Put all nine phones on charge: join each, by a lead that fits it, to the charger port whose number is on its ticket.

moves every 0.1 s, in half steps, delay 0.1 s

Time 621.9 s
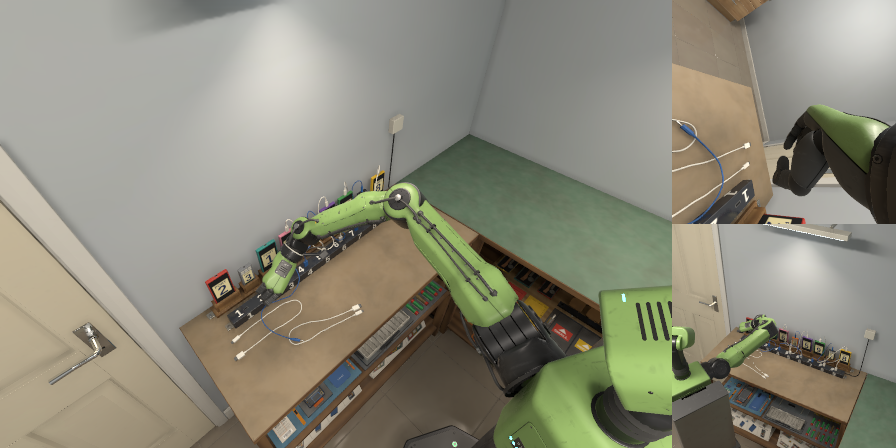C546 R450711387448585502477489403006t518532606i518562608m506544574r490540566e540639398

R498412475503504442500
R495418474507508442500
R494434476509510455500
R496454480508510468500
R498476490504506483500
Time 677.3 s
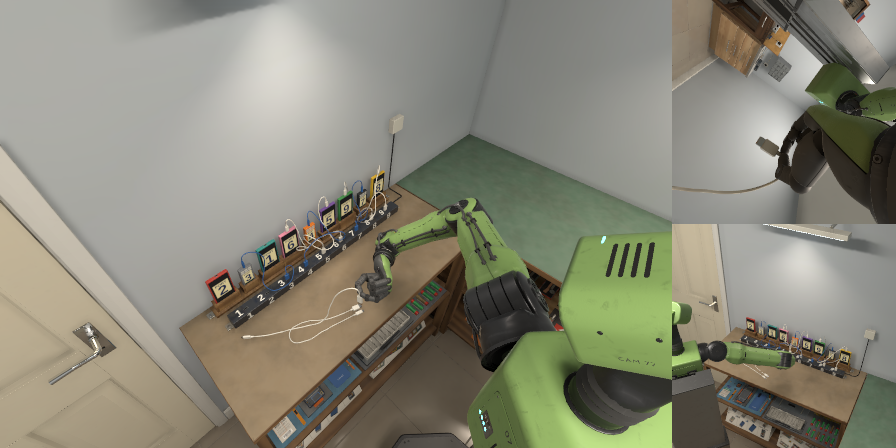C546 R514705384414490450551484416000t517538608i520551609m507546562r490544556e584659404

B530499457
B516499477
B505500486
B499500478
B499500461
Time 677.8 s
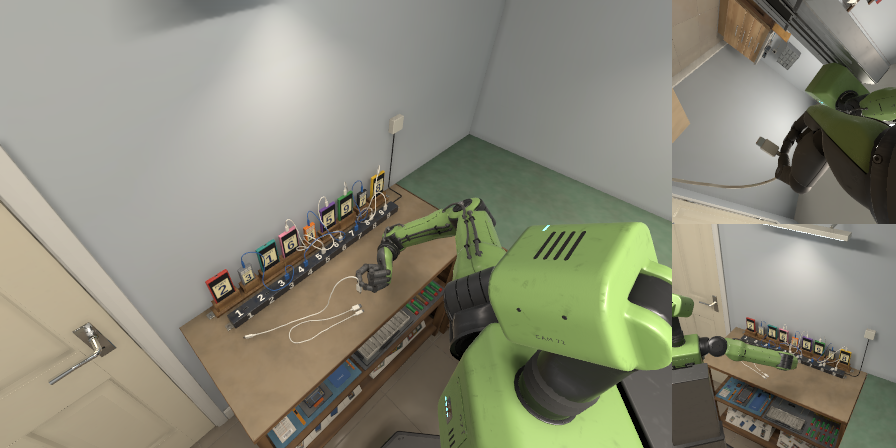C546 R517705391409490459542484411000t517538608i520551609m507546562r490544556e589659404

B500500450
B500500451
B500500464
B500500483
R497498498
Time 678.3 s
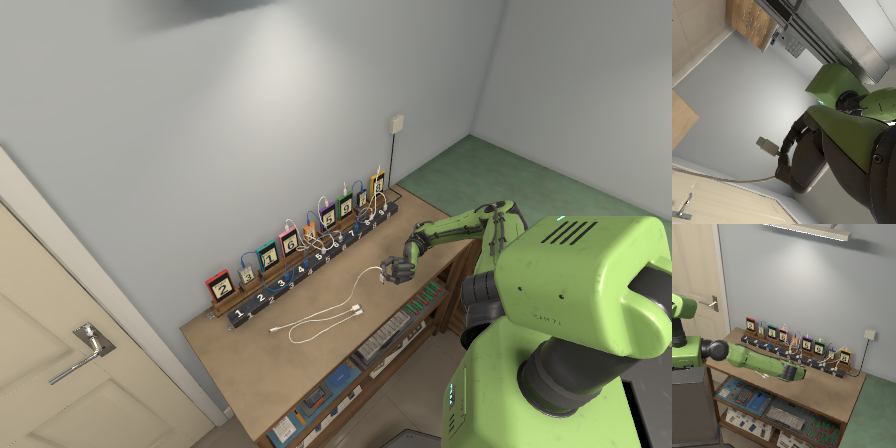C546 R533705398405490472529484406000t517538608i520551609m507546562r490544556e606659401

hold
hold
R501500498
hold
hold
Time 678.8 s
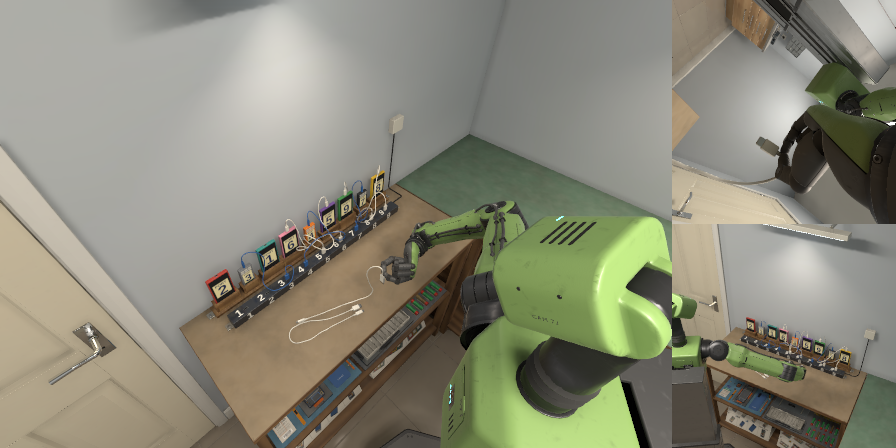C546 R532705398405490472530484406000t517538608i520551609m507546562r490544556e605659401

hold
hold
R499500504503500500500
R500498527511502498500
R501496556522502494500
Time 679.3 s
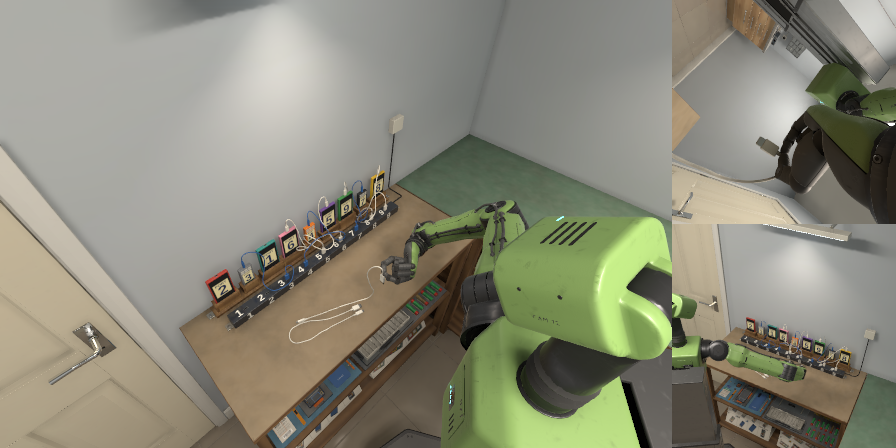C546 R532705399405491472530485406000t517538608i520551609m507546562r490544556e605659401

R502492588537504490500
R500488612547508487500
R494484622551510488500
R487482619551514488500t502514491i502487491
R468482611552518491500t503516489i503486489
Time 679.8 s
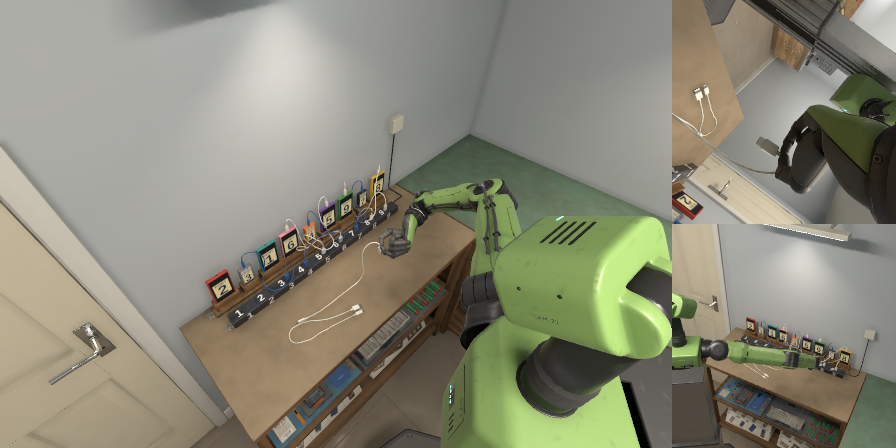C546 R531703427403511479523521405000t517538608i520551609m507546562r490544556e595645409

R446484597545524496500t503518488i503484487
R417496558527532507500t503520486i504482486
R397512516507538520500t504522484i505481484
R387526474489540529500t504523483i505480483
R389532448475540531500
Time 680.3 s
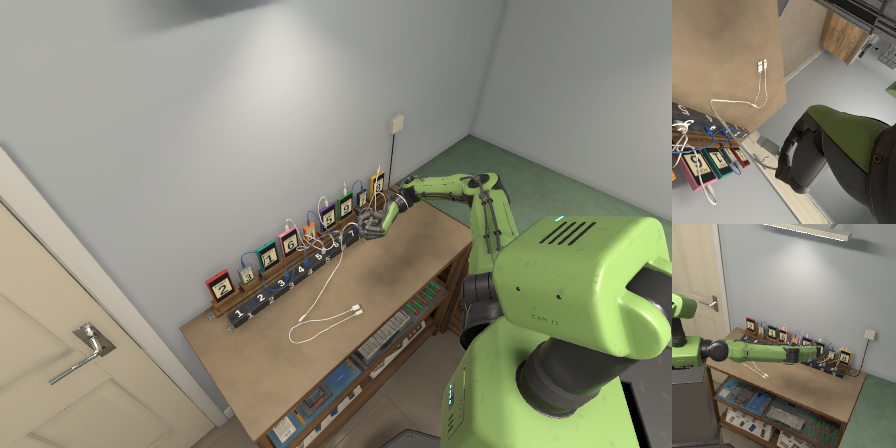C546 R510703439400505508495539408000t517538607i519550608m507546562r490544556e594648409

R391536435467542531500
R389536431463542530500
R391536432463544527500
R390538437463546523500
R389538441465548517500
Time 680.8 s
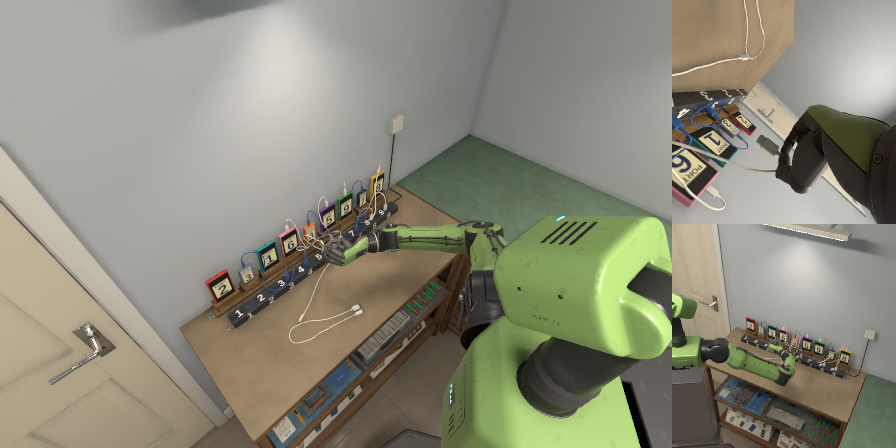C546 R486710427409489541458508410000t517538607i519550608m507546562r490544556e596674398

R386538449469548512500
R390542464474548501500
R394550479478546489500
R396558483481542479500
R394562482482536474500
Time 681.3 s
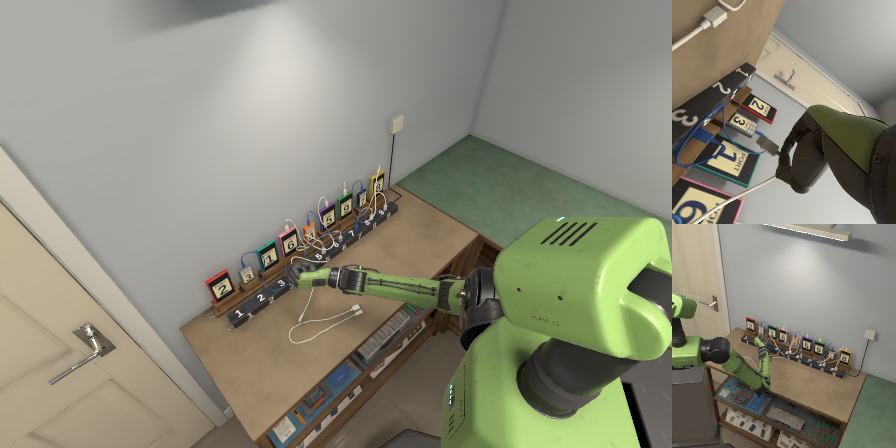C546 R460722420435501576424490435000t517538607i519550608m507546562r490544556e579702375

R395566485482526474500
R404566489485518477500
R429554492489510484500
R455536494493506490500
R481516496
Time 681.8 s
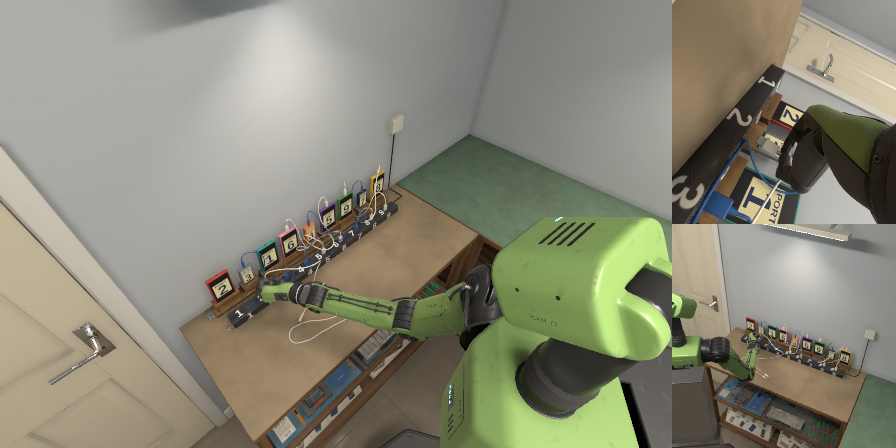C546 R438739419452520585413499451000t517538607i519550608m507546562r490544556e548706362

R494504495t504521485i505482485
Rt503517489i504486489r500500499
Rt502513493i502489493m500500499
Rt502512493i502490493
hold
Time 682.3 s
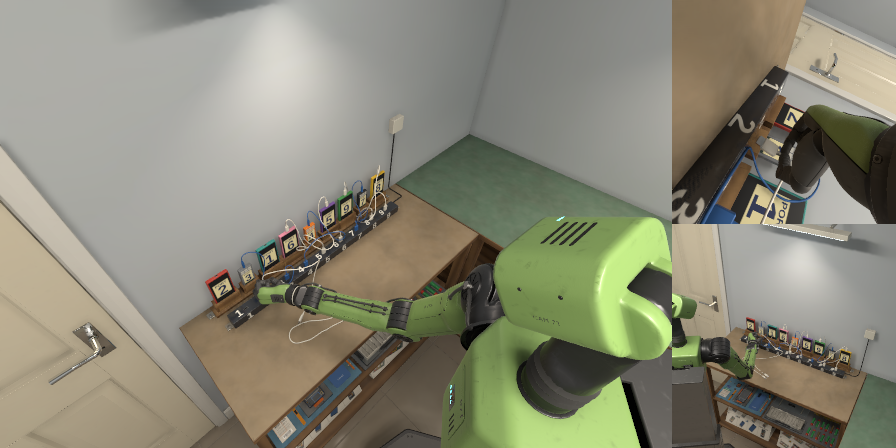C546 R437740418453522585412499452000t517538607i519550608m507546562r490544555e544706361

Rm500500501r500500501
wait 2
R494502501
R492504504
R492506504
R494506501
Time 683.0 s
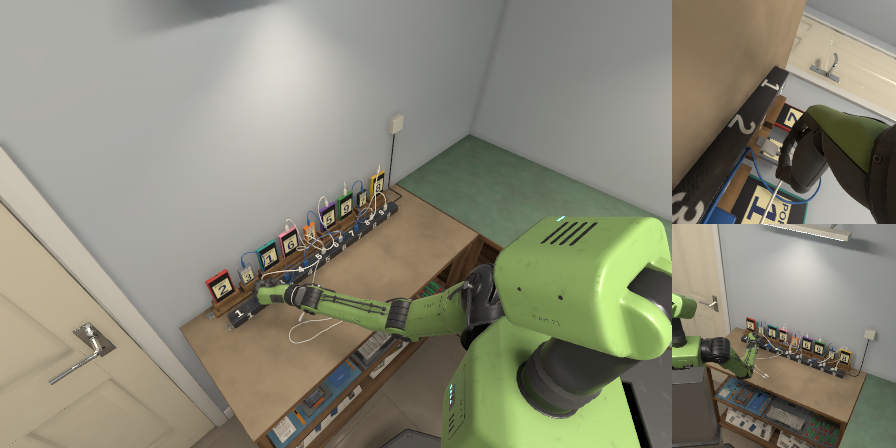C546 R436740418453522585412499452000t517538608i520550608m507546562r490544556e543705361

R497508500498500499500
R498506499
R502506497
R505504494
R509502492500498500500t502513492i502489492
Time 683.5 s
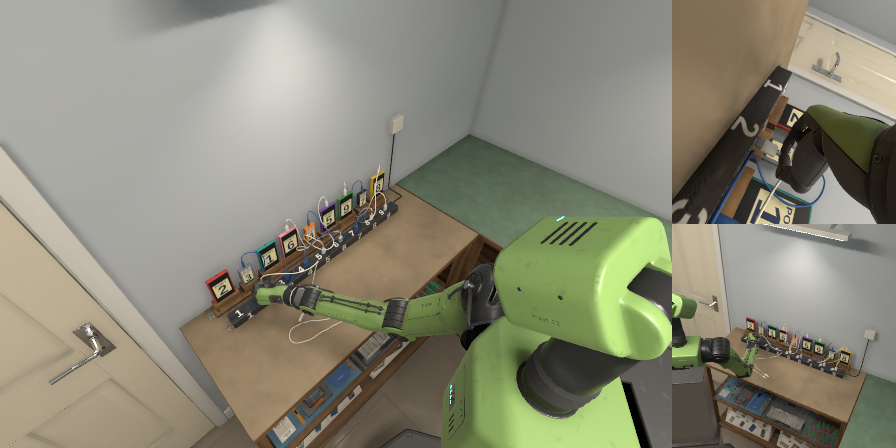C546 R435742419453522585412499452000t517538608i520550608m507546562r490544556e541705361

R509502492t503515490i503487490
R509504492t503517489i503485489
R509504492t503519487i504484487
R509506492t504521485i505482485
R508506493t504523483i505481483
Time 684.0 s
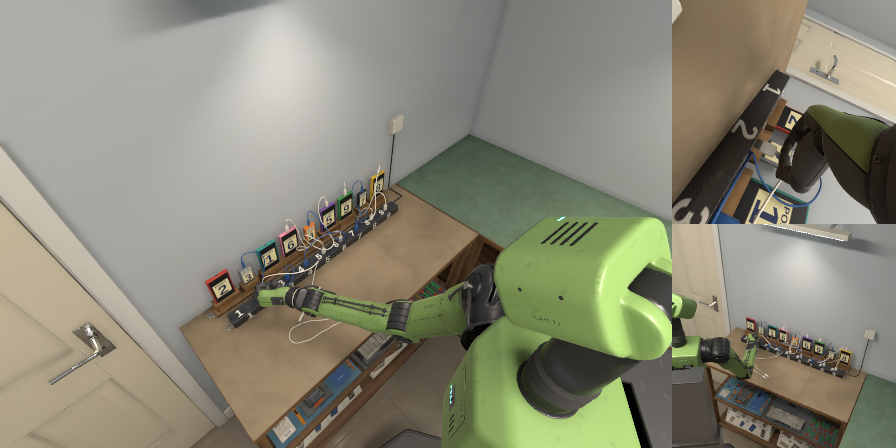C546 R437741417452522585413499451000t517538608i519549608m507546562r490544556e544706360

R506508495498500499500
hold
hold
R503510500
hold
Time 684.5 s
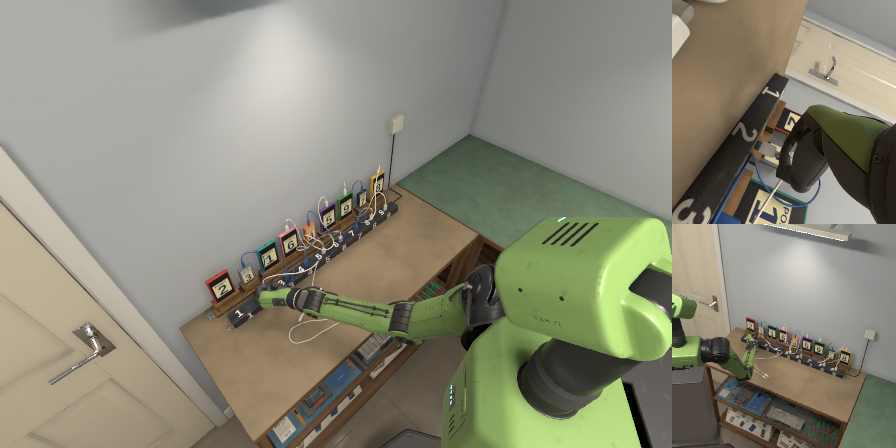C546 R438742416452522585413499451000t517539608i519550608m507546562r490544556e545706360

hold
hold
R502512501
R502516501500500497500
R502520501
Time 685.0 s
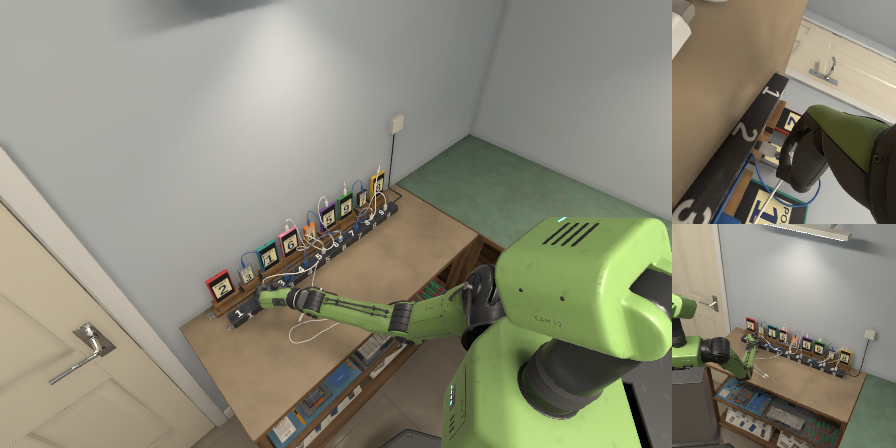C546 R438742416452522585413499451000t517539608i519550608m507546562r490544556e545706360

R502526501498500496500
R503530500
R504530501
R506534502
R503532502
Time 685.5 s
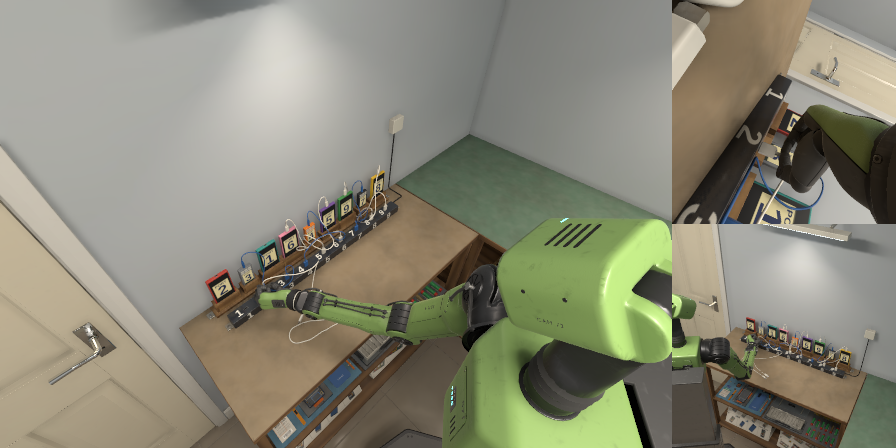C546 R437743416452522585413499451000t517539608i519550608m507546562r490544556e543706359

R504536501
R504540501
R504544501
R495506504498500499500
hold
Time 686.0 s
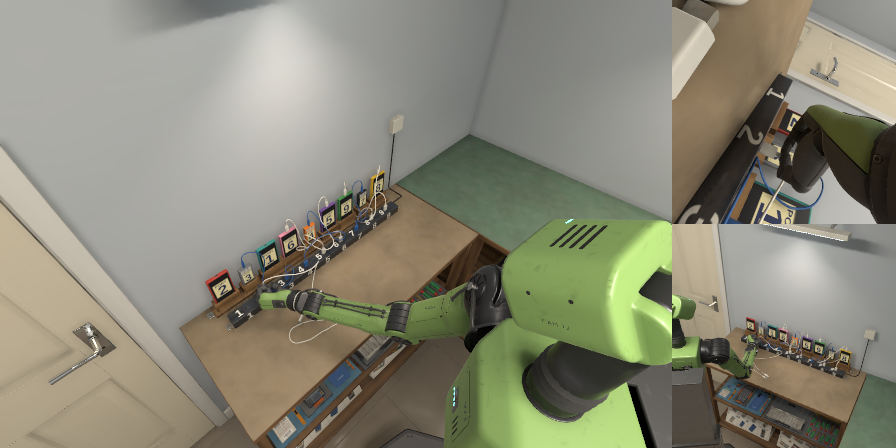C546 R437744416452521585413498451000t516539608i519550608m507546562r490544556e542705359

R494506505500500500500
hold
hold
hold
R499514502
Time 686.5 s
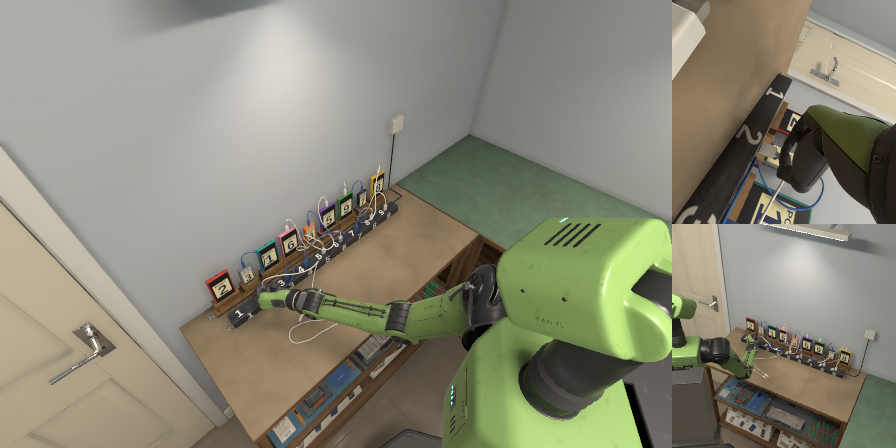C546 R437743416452521585413499451000t516539607i519549608m507546562r490544556e543706359

R499518502
hold
hold
R500514503
R499508504i505481484
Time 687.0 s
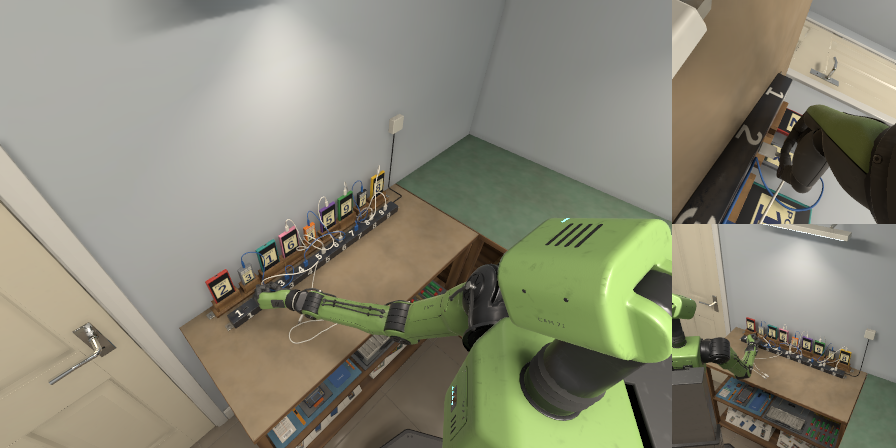C546 R436743416451521585413498451000t516539607i519549608m507546562r490544556e542705359

Rt504516488i503488489m500499503r500499502
Rt502503496i500503497r500499505
Rt501492499i498513500m500499510r500497507
Rt502490500i498515501m500499505r500499506
Rt502489501i498513502r500499505
